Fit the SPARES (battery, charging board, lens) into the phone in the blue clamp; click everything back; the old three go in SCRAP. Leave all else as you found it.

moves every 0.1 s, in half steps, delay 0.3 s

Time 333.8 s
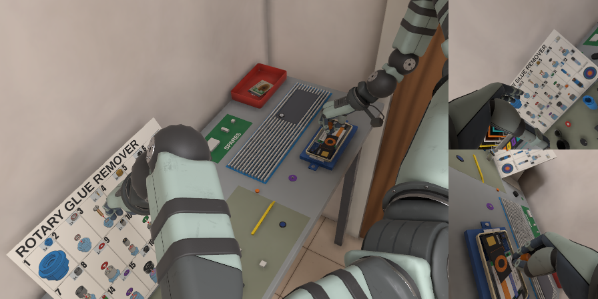C546 R555708457494599510402492517000t513534604i520544606m505545606r491536547e610601467 L454642342500600500585500447081t513510603i518411604m503411605r489410602e495590266

R470498583498516500500
R468498582498516500500e478506501
R470500583496518499500
R470500583496518499500
R474500569498516500500
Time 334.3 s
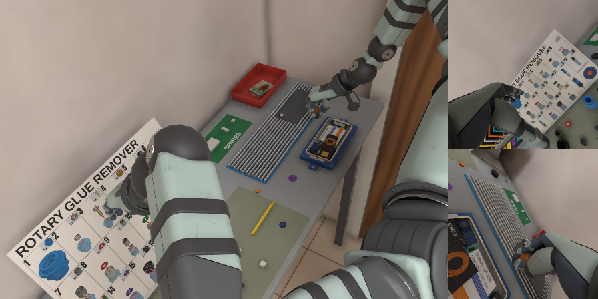C546 R548708476497600508406494532000t513534604i520544606m505545606r491536547e603599466 L454642342500600500585500447081t513510603i518411604m503411605r489410602e495590266

R480504554498516500500i499496499
R489510535498518500500
R493512521498516500500
R499510510500510500500
R502506502
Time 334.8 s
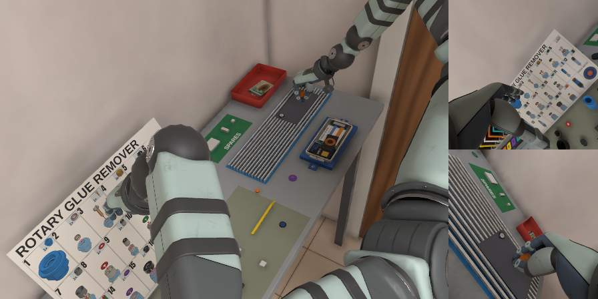C546 R540709497499600505412496547000t513534604i520544606m505545606r491536547e597602467 L454642342500600500585500447081t513510603i518411604m503411605r489410602e495591266

hold
R500500498
hold
hold
hold
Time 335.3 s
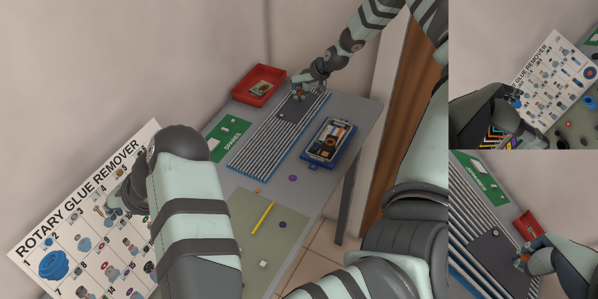C546 R539712500500600505416497554000t513534604i521544606m505545606r491536547e594605467 L454642342500600500585500447081t513510603i518411604m503411605r489410602e495591266

R500512500500498498500
R498526500
R498526500
R500520500
R500514500
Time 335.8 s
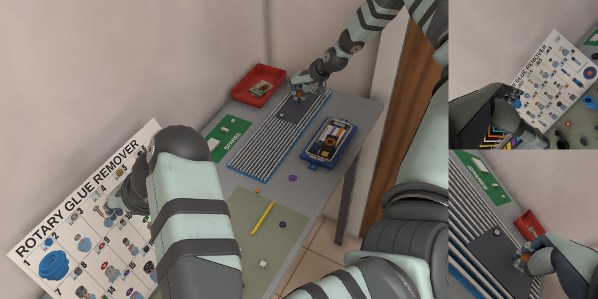C546 R539714500500600505416498554000t513534604i521544606m505545606r491536547e593606467 L454642342500600500585500447081t513510603i518411604m503411605r489410602e495591266

R500510498
R502508498
R504510499t500510496m500495498
R504510501t500512495i498495498
Rt501513495i498494498m500495498
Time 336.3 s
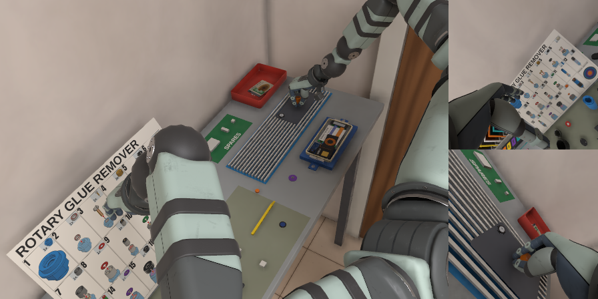C546 R538719500500600505416497554000t513534604i521544606m504545605r491536547e590610468 L454642342500600500585500447081t513510603i518411604m503411605r489410602e495591266

hold
hold
R504502499t501511496i497493497m500494497
R502492498
R500484500
R502476498t500507498i499495498m501496498r500500499
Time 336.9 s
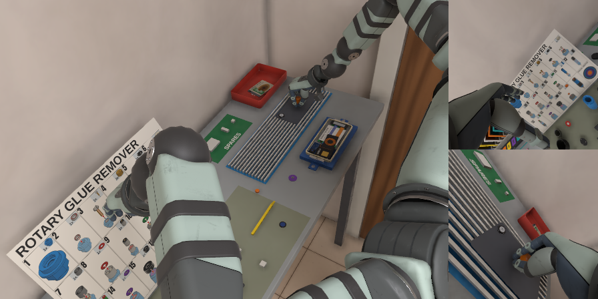C546 R538719500500600505416497553000t514534604i521543606m504544605r491536547e590611468 L454642342500600500585500447081t513510603i518411604m503411605r489410602e495590266

R505478497
R503482496
Rt499508497m500495497
hold
hold
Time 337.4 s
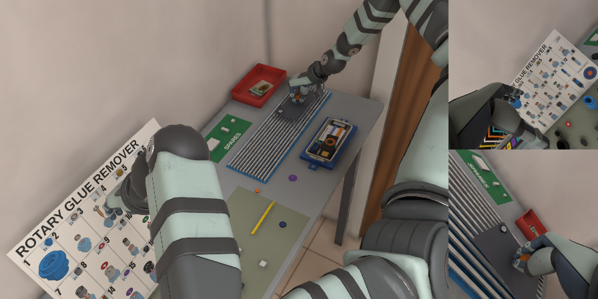C546 R538715500500600505416498554000t514533604i520543606m505544605r491536547e591607467 L454642342500600500585500447081t513510603i518411604m503411605r489410602e495591266

hold
R502496498
hold
R502498498
hold
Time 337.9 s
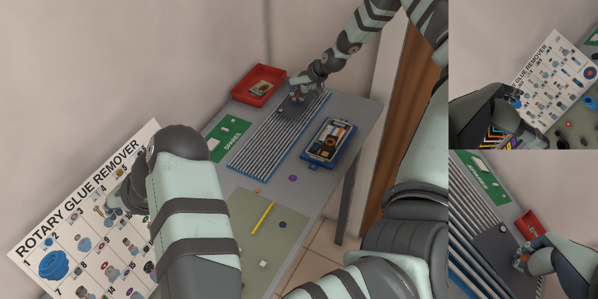C546 R538714500500600505416498554000t514533604i520543606m506545605r491536546e592607467 L454642342500600500585500447081t513510603i518411604m503411605r489410602e495591266

hold
R503490494502498500500
R506478487
R515476468502498500500
R524480447504498501500
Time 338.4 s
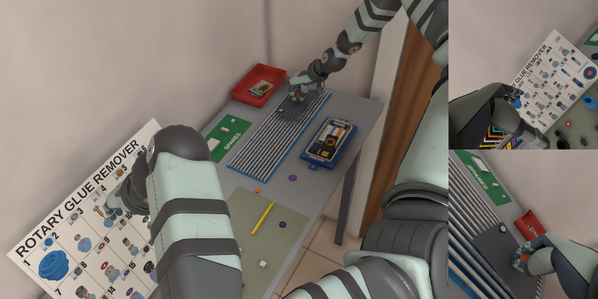C546 R538714500500600505415498553000t514533604i520543606m506545605r491536546e592607467 L454642342500600500585500447081t513510603i518411604m503411605r489410602e495591266

R533488426e531480498
R539494411504500501500i499496499m499494497
R542498403
R543500401502498500500
R539500413502498500500
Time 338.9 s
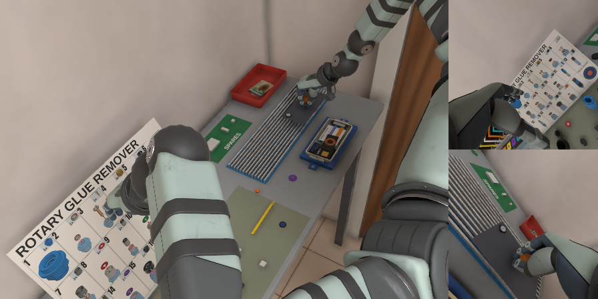C546 R544709487500600508415496552000t514533604i520543606m506545605r491536546e597600466 L454642342500600500585500447081t513510603i518411604m503411605r489410602e495591266

R535500426504498501500
R526502443
R520506460502500500500
R514506476e518526505
R508506487e514520504
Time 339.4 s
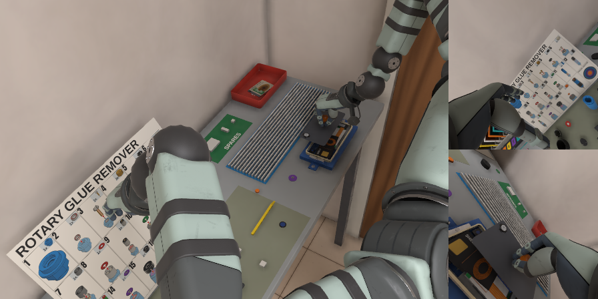C546 R554709464499599511414494551000t514533604i521543606m505544605r491536546e604600467 L454642342500600500585500447081t513510603i518411604m503411605r489410602e495590266

R505504495500498500500e504512501
Re498502500
hold
hold
hold
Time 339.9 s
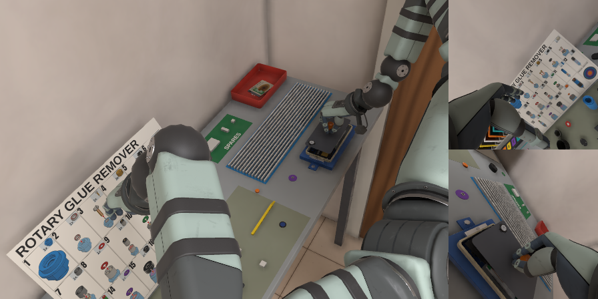C546 R556711459499599512414493550000t514533604i521543606m505544605r491536546e607605468 L454642342500600500585500447081t513510603i518411604m503411605r489410602e495590266

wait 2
R503504494500502498500
R502510488501502496500
R502510486501502494500
R503506490501504494500
R503504492501502496500
R503502494
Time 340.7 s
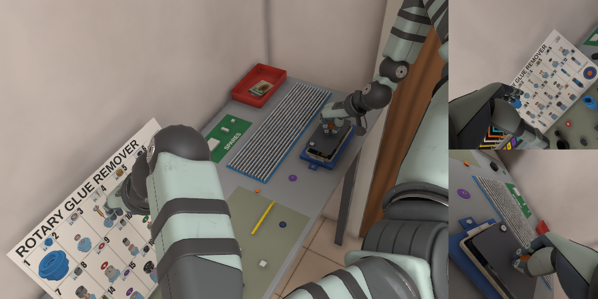C546 R556712458500599512414494551000t514533604i521543606m505544605r491536546e605606468 L454642342500600500585500447081t513510603i518411604m503411605r489410602e495590266

R503504496
R502506498
R502506498
R502504500t500508497i498495497
R502502500
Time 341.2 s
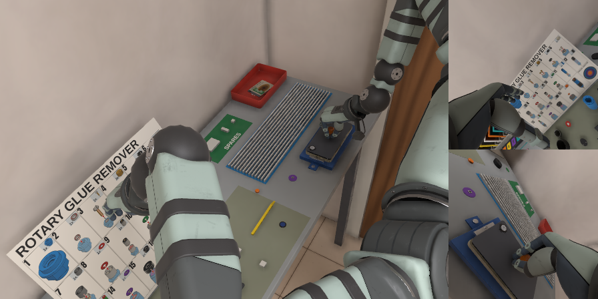C546 R556713457504599512414497552000t514533604i521543606m505544605r491536546e601606468 L454642342500600500585500447081t513510603i518411604m503411605r489410602e495590266

R504502499
hold
hold
Rt500510496i498493497
Rt500511496i498492497m500494497
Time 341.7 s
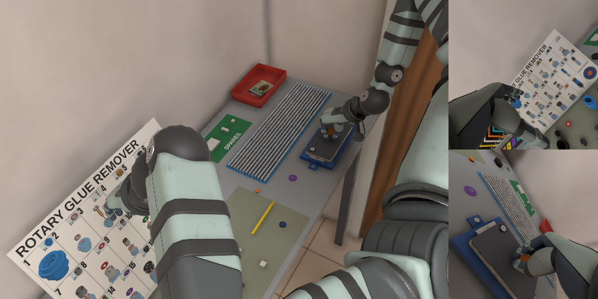C546 R556714457503599512414497552000t514533604i521544605m505544605r491536546e601607469 L454642342500600500585500447081t513510603i518411604m503411605r489410602e495590266

Rt500512496
hold
R503502496500500502500
R503506494505500509500e539544508
R507508493512500518500e571588510
R511508495515500522500e564610505
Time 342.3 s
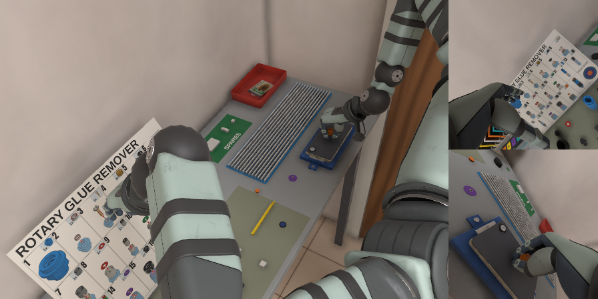C546 R556714457503599512415497552000t515533604i521543605m505544605r491536546e601607469 L454642342500600500585500447081t513510603i518411604m503411605r489410602e495590266

R514508498517500523500
R514508500517500523500
R512508500515500520500e508584487
R510510499514500518500t500506497i497495498m499493496r500500501e533576479
R512510504514500516500e546562476
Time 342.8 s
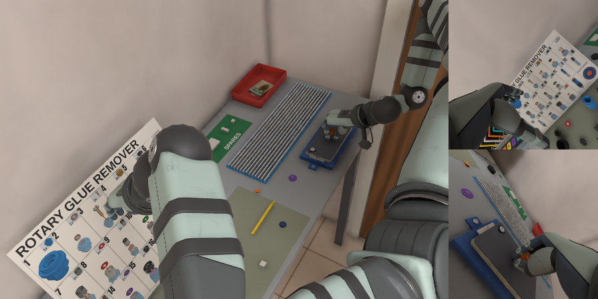C546 R556714456487597521417478551000t514535604i521542605m506546606r491536546e614627470 L454642342500600500585500447081t513510603i518411604m503411605r489410602e495591266

R513514506e533536483
R511518506e515514492
R510524503e505512495
R510528503t498502500i498494498m500496499r500499502e501512496
R510528503e499512496
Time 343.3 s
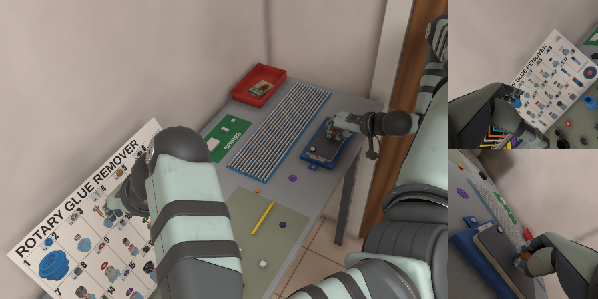C546 R557715456472591532422459547000t515535603i521545606m505545605r491536547e621643466 L454642342500600500585500447081t513510603i518411604m503411605r489410602e495590266

R510528503e501512496
R509528505
Rr500499501
hold
hold
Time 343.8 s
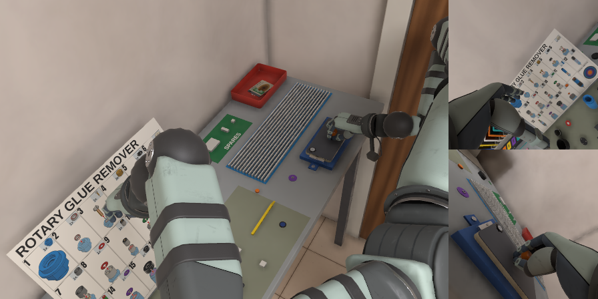C546 R558715456471590532423458547000t515537602i522547606m505547605r491535549e623644465 L454642341500600500585500447081t513510603i518411604m503411605r489410602e495590267

R505518505
R503508505
R501498504e508496497
R500492502
R502488500t498504498i498493497m500496498
R501486496500500500500t499507497i498494498m500495498r500501499
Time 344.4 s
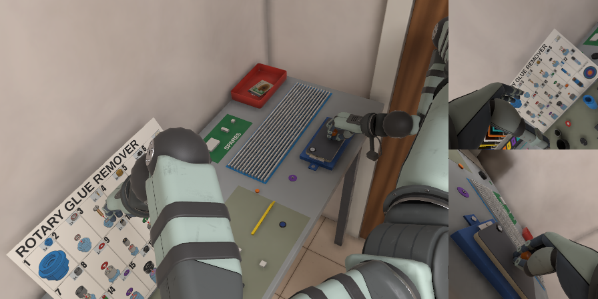C546 R558715456472590532422459547000t515536603i521547606m505545605r492534550e624643465 L454642342500600500585500447081t513510603i518411604m503411605r489410602e495591267

R496486497494500489500r500501498
R494482501485500478500
R496482501485500478500t499508497r500501498
R498486500486500482500t499510496i498494498m500495497
R498490498488500484500t499511496i498493498
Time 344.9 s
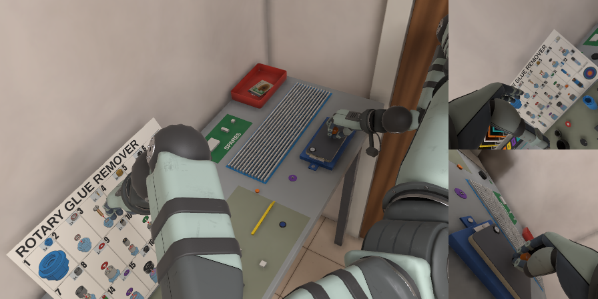C546 R557712456476592530420464548000t515534603i521544606m505544605r491535549e627640465 L454642342500600500585500447081t513510603i518411604m503411605r489410602e495590266

R496492497488500484500m500494497
R496494497488500482500t499509497i498494498m500495498
R498494500488500482500t499508497i498495498m500496498
R502494502490500484500t499511496i498494497m500495497
Rt499512495i498493497
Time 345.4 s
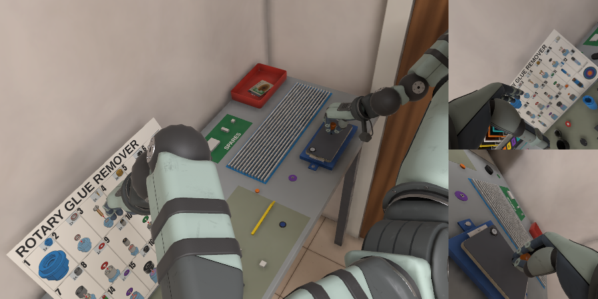C546 R556709456493598518416484551000t515535603i521544606m505543605r491536547e638629462 L454642342500600500585500447081t513510603i518411604m503411605r489410602e495590266

Rt499508497i499495498m500496498
R505502497498500498500
hold
hold
hold
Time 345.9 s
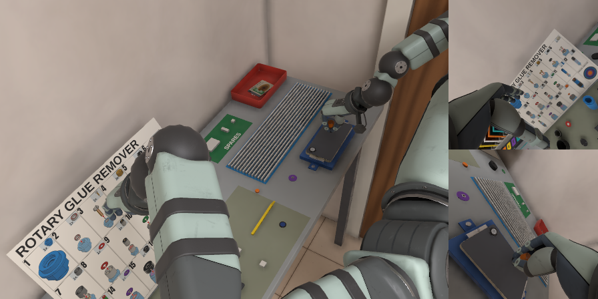C546 R556708457503599513415496552000t515535603i521544606m505544605r491536547e636627464 L454642342500600500585500447081t513510603i518411604m503411605r489410602e495590266

R493492503
R482484510500500502500
R463486521498500502500
R445492530498500502500
R430498540498500502500
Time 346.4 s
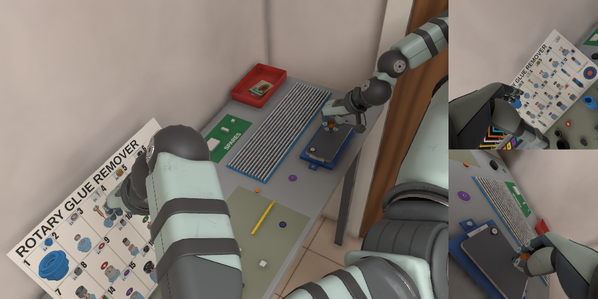C546 R556707457504599512415497552000t515535603i521544606m505544605r491536547e634626464 L454642342500600500585500447081t513510603i518411604m503411605r489410602e495590266

R419498545497500504500
R414498548
R418496547500500502500
R418496547498500502500
R416498549
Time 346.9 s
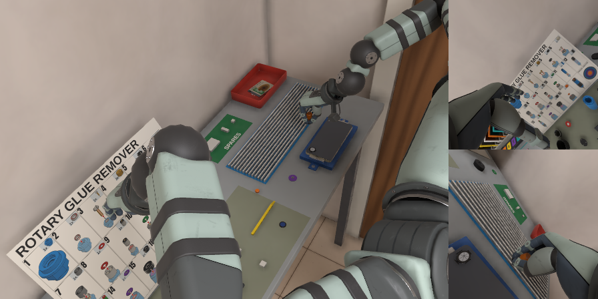C546 R539706467502599510415497552000t515535603i521544606m505544605r491536547e619624469 L454642342500600500585500447081t513510603i518411604m503411605r489410602e495590266

R414500548499500504500
R416502549499500504500i498496499m500494497
R418510549t499509496i498495498m500494496e421516489
R422520547498502502500t499511496i498494498m500493496e418526480
R436532539e425532475
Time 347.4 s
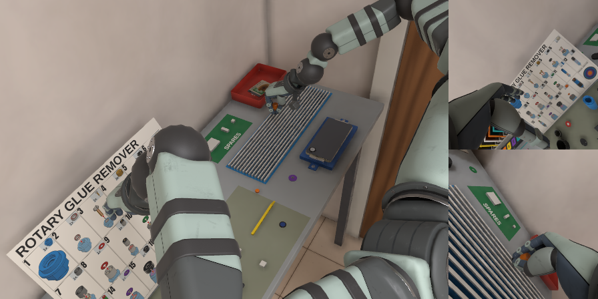C546 R516706480501600508415497552000t515535603i521544606m505544605r491536547e598622470 L454642342500600500585500447081t513510603i518411604m503411605r489410602e495590266

R449536531500500502500t499511495e437538475 Le495504503
R471542520499500504500
R486540512t498509496i498495498m499494496
R495528507t497507497m499495497
R500520502i498496499
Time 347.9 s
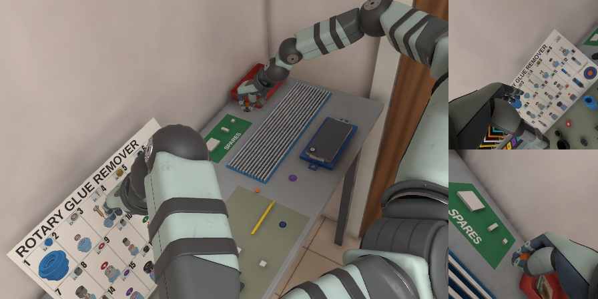C546 R496713491500600506415497553000t516535603i521544606m505543605r491536547e578629464 L454642342500600500585500447081t513510603i518411604m503411605r489410602e495591266

R502514500m500496498
R502510498
R502508498
R504508499
Rt499508497i498492497
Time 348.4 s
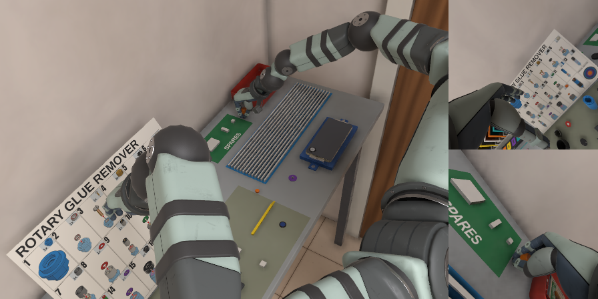C546 R493721493498600506415496553000t515534603i521545606m504543605r491536547e573635462 L454642342500600500585500447081t513510603i518411604m503411605r489410602e495591266

Rt499510497m500495498
Rt499511496i497491496m500495497
hold
hold
R502502498t499506498i499495498m500497499
R502496500t500499500i500499500m500500501
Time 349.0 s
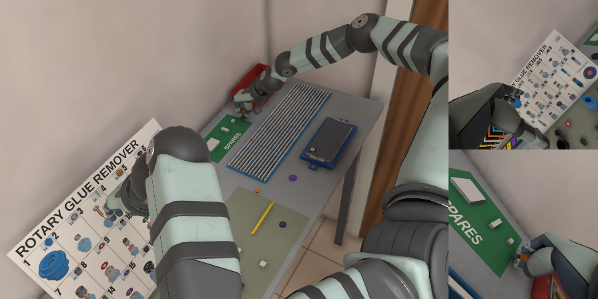C546 R493721493498600506415495553000t515534603i521544606m505542605r491536547e573636461 L454642342500600500585500447081t513510603i518411604m503411605r489410602e495591266

Ri500501500m500501500
R500494498t500499500
Rt499499500i500502500m500502500
Rt499498500i500502500m500502500
Rt499494500i500506500m500507500r500500501
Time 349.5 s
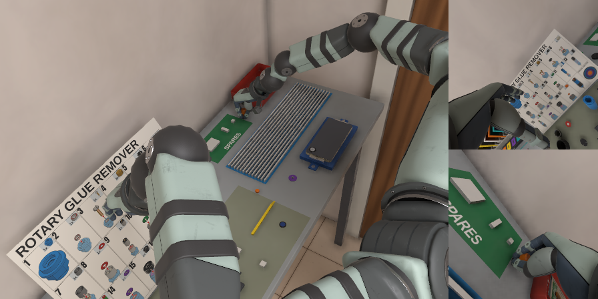C546 R493721493498600506415496553000t516533604i521544606m505543605r491536547e573635461 L454642342500600500585500447081t513510603i518411604m503411605r489410602e495591266

Rt498491500i499509499m500511499r500499504
R502498498i499507500m500511500r500498505
Rt498496501i499504500m501505501r500498506
Rt498500501i500501500m501500501
Rt499498500i500503499m500501500r500500503
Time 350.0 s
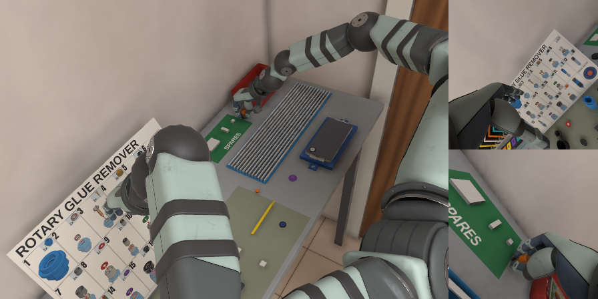C546 R493721493498600506415496553010t515527604i521550606m505550605r491536548e573635462 L454642342500600500585500447081t513510603i518411604m503411605r489410602e495591266

Ri500503500m500502500
Rt500498500i500503500r500500501
hold
R502496498
hold
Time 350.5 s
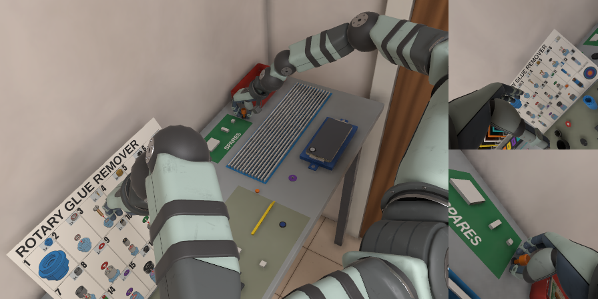C546 R493721493498600506415496553021t513522604i520556605m505556605r491534555e573635461 L454642342500600500585500447081t513510603i518411604m503411605r489410602e495591266

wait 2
R502496498
R502488498
R502476498
R502464498
R502456498
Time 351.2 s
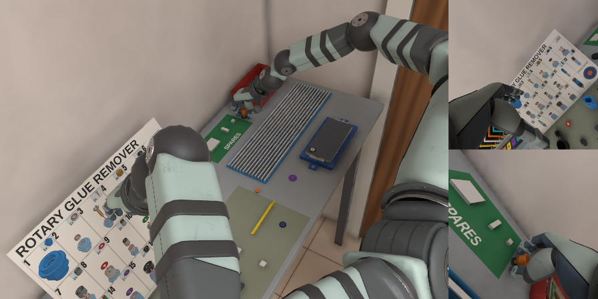C546 R493720493499600506415496553023t513521605i520557605m505557605r492534555e573635462 L454642342500600500585500447081t513510603i518411604m503411605r489410602e495591266

R502446498
R502442498
R502462500
hold
hold
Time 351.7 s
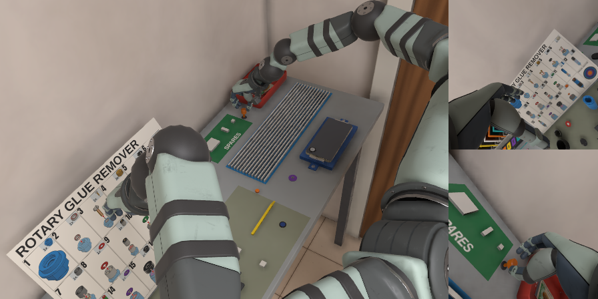C546 R493710493498600506415495553023t513521605i520557605m505557605r492534555e575628464 L454642342500600500585500447081t513510603i518411604m503411605r489410602e495591266

R502500498
hold
Rt500497501i500505501m500497498
Rt500487502i498515502m499486488
Rt500476500i495525500m499482474
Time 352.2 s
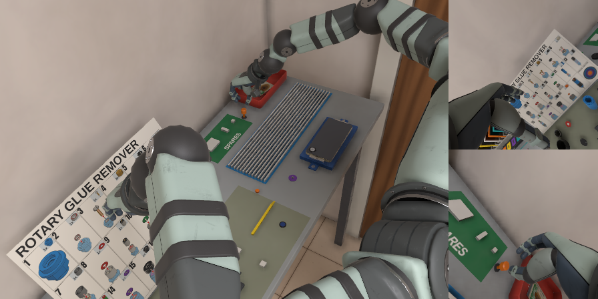C546 R493706493499600506415496553023t513521605i520557605m505557605r492534555e576625464 L454642342500600500585500447081t513510603i518411604m503411605r489410602e495591266

Rt500473498i494526498m500484465
Rt500479497i495518497m501493470
hold
R502498498m500500493
hold
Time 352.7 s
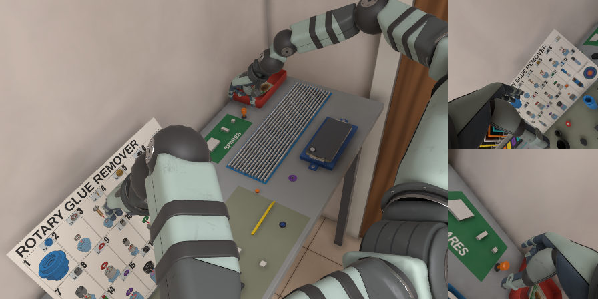C546 R493706493499600506415496553050t513497605i515584605m505537574r492534555e576625464 L454642342500600500585500447081t513510603i518411604m503411605r489410602e495591266

R505498497500498500500t500501500i499498500
R512498490500490500500t500505501i499495501m500500499
R523500479498480500500t500508501i499492498
R539500467498474500500t500509497i500492492e550500517
R553502455498474500500t500511491i500492489e560498519
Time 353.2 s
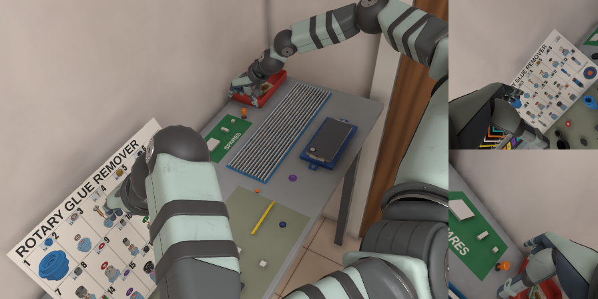C546 R493706493499600506415496552058t513490603i513585605m505537563r492534555e577625464 L454642342500600500585500447081t513510603i518411604m503411605r489410602e495591266

R565504443498474500500t500511488i500493488e568494518
R572504436498474502500t500510489i500492492
R576506432498474500500t501510493i501491495
R574504432500476500500t501510497i501490499
R577506430498476500500i501495500
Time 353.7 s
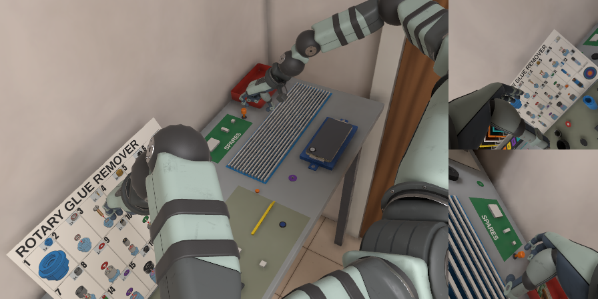C546 R506707481498600504405497530034t513507595i513571594m505537562r492534555e591624469 L454642342500600500585500447081t513510603i518411604m503411605r489410602e495591266

R577506430498474500500t500504500i500495500
R575506430498474500500t500501500i501496500
R574506434498474500500
R563506444498474500500t500501500i500498500
R549508455498474498500t501504500
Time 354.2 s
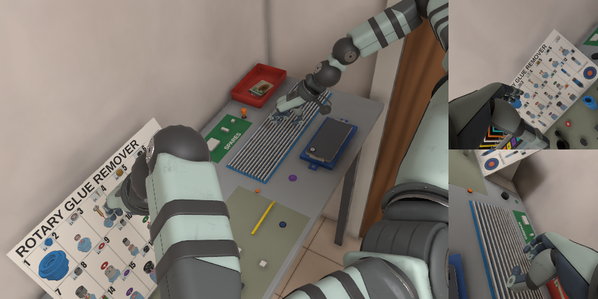C546 R527708462496600502400496507018t514518591i514560592m505537562r492534555e612623470 L454642342500600500585500447081t513510603i518411604m503411605r489410602e495591266

R535512469498474498500t500502499i500497499
R523516481498476500500t500501500i500499500
R512514490500486500500
R505508497500496500500t500501500i500501500
R502504498
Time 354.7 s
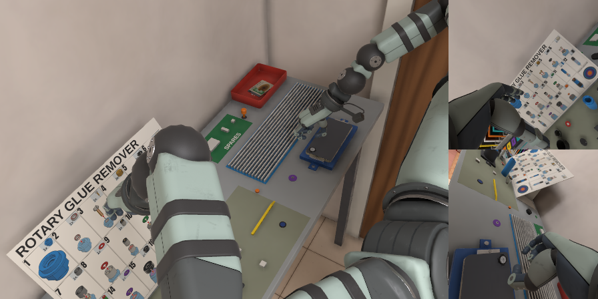C546 R541711450497600499402497482014t514520590i514556591m505537562r492534555e624625468 L454642342500600500585500447081t513510603i518411604m503411605r489410602e495591266

hold
Rt500501500
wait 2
R501510494
R502520488e490514501
R502520488e490510503
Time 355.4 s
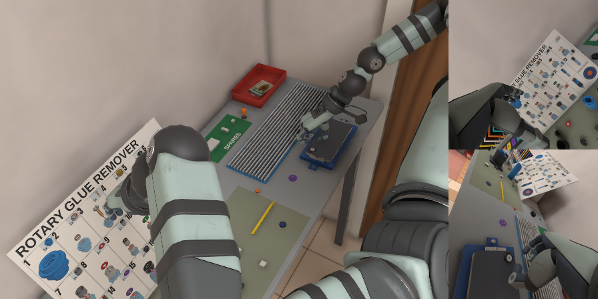C546 R542713449497600499402496478013t514521590i514557591m505537562r492534555e624625468 L454642342500600500585500447081t513510603i518411604m503411605r489410602e495591266

R503516492e490504503
R501512494e490504503
R501510494e492508501
R501506496
R502508498
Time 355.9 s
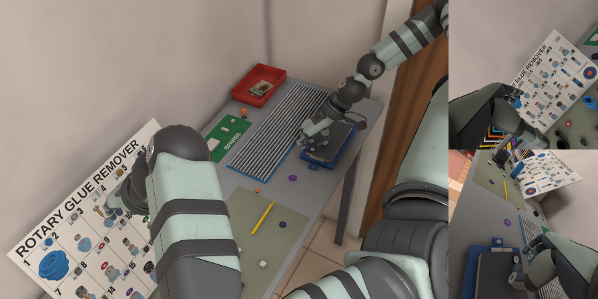C546 R542717447496600499402496478013t514521591i514557591m505537562r492534555e622627468 L454642342500600500585500447081t513510603i518411604m503411605r489410602e495591266

hold
R502504500
hold
hold
hold
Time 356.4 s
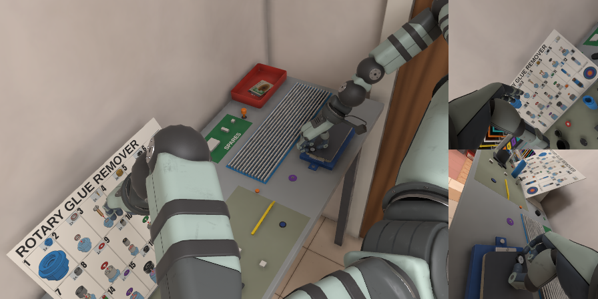C546 R542719446496600499402496478012t514522590i514557591m505537562r492534555e621628468 L454642342500600500585500447081t513510603i518411604m503411605r489410602e495591266

R502500498
R502496500t500500501
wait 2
R500502498
R500504498
R502504498
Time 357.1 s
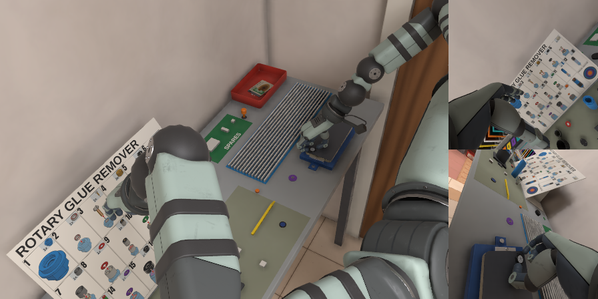C546 R542719447497600499402497478012t514522591i514557591m505537562r492534555e622628468 L454642342500600500585500447081t513510603i518411604m503411605r489410602e495591266

hold
hold
Rt501503500i500497500
Rt501505500i501495500
hold
Ri500495501
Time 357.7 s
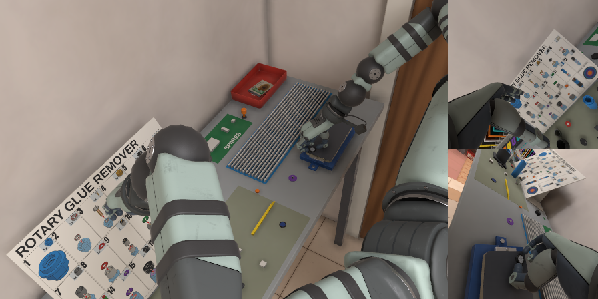C546 R542719447497600499402496478012t514522590i514557591m505537562r492534555e621628468 L454642342500600500585500447081t513510603i518411604m503411605r489410602e495591266

Rt500497501i500496501
Rt500500499i500498499
R502504500t501506497i501494496m500500498r500500498
Rt501512495i502491494m500500497
Rt501513495i502489494r500500497
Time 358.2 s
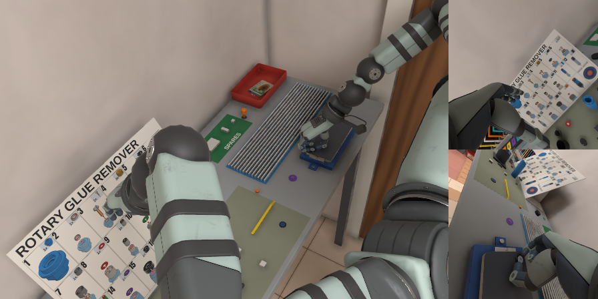C546 R542719447496600499402496478008t514524590i515552592m505537562r492534555e621628468 L454642342500600500585500447081t513510603i518411604m503411605r489410602e495591266

Rt501514495i502488494m500500497
Rr500500498
Rm500500497r500500498
Rr500500498
R502502498
R502496498t502513494m500500498r500501498
R502494498
